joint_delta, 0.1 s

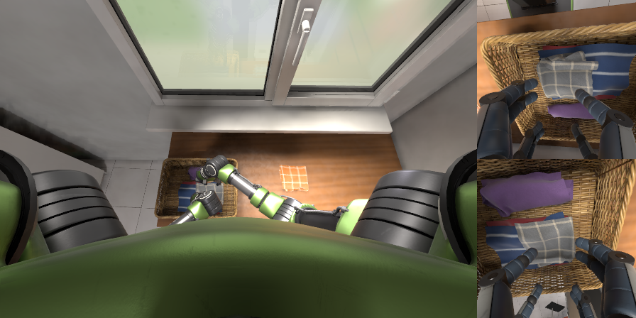R joints -52 3 80 29 -57 132, 314 147 153, -5 -5 -100, 0 -100 5, 57, tips 0 -38 145, 12 37 146, -12 36 146. L joints -50 -33 109 -31 -95 -45, 217 155 152, 12 -10 -99, 18 98 -7, 57, tips 0 38 146, 12 -37 147, -12 -37 146. Torso joints 841. Base. Head 0 69. Camera 87 1 1071, 36 0 -93, 0 -100 0

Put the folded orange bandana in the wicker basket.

R502496505502499497501t500500500i500500500m500500500 L492501501500496500501t500501500i500500500m500500500 B499492502
